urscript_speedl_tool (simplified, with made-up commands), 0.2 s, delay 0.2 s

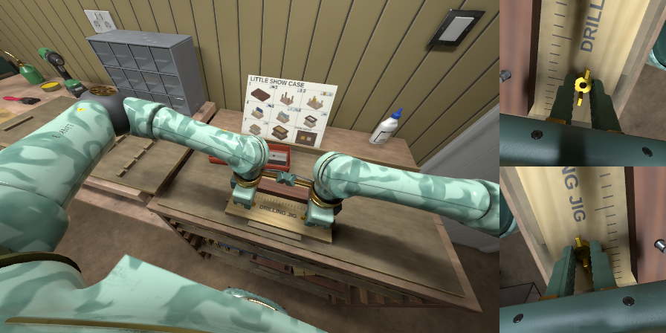R 170 463 194, 0 100 0, 28 0 96, 18. L -3 462 246, 1 100 -1, -29 -1 -96, 19. Base. Head 17 50. Camera 523, 0 77 64, 100 0 0

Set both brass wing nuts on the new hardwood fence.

right: speedl(in_tool([-0.001, 0.002, -0.058, 0.00, 0.00, 0.00]), a=5)
right: rq_move(255)
left: speedl(in_tool([0.000, -0.002, -0.058, 0.00, 0.00, 0.00]), a=5)
left: rq_move(255)
set_base([0.000, 0.000, 0.00])
set_head([0.00, 0.00])
